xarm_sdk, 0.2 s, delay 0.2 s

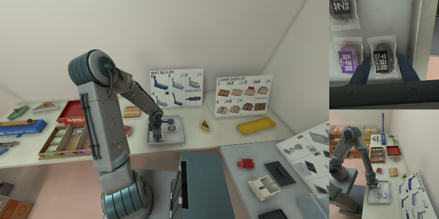R 10 -360 30, 0 1 -100, -18 98 1, 51. Base. Head -86 46. Camera -71 69 723, 5 -70 -72, -100 -7 0
arm.set_servo_cartesian([9.8, -359.7, 29.7, 179.6, -0.1, -169.6])
arm.set_gripper_position(391)
base.move(0.0, 0.0, 0.0)
head.move(-85.8, 45.8)

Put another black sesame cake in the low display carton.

arm.set_servo_cartesian([10.2, -359.3, 22.9, 179.8, 0.0, -169.5])
arm.set_gripper_position(396)
base.move(0.1, 0.0, 0.0)
